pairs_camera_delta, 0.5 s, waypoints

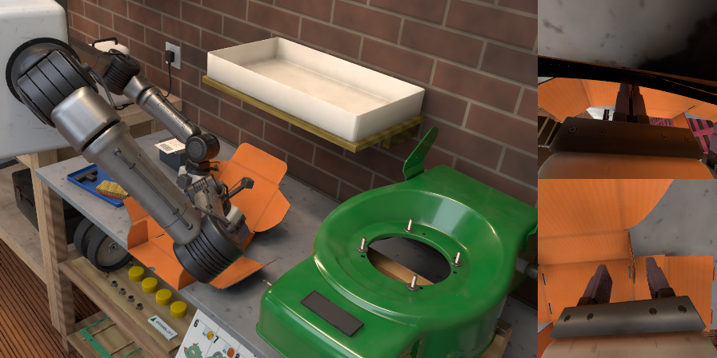R -89 133 1516, 33 58 75, 77 29 -57, 54. L -221 74 1662, -24 92 32, 71 39 -59, 2. Base. Camera 960, 8 -87 -49

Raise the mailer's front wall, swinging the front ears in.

R: position x=-6 y=-3 z=-23 rotation rx=-11.4 ry=-36.5 rz=-20.3 grip=+6 | L: position x=-12 y=+11 z=-12 rotation rx=+16.3 ry=+4.3 rz=-12.3 grip=-2 | base forward=+0 left=+0 turn_left=+0.0
